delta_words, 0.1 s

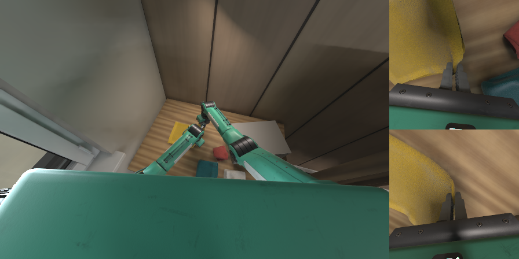R 60 819 550, -13 99 3, 90 10 43, 5. L 10 818 398, 2 99 16, 70 10 -71, 7. Base. Head 3 58. Camera 1702, 0 85 53, 100 0 0

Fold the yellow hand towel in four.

R left 1 up 5 cw 1 close 5 L left 3 up 5 tipaway 0 close 1 B500500500 E499500
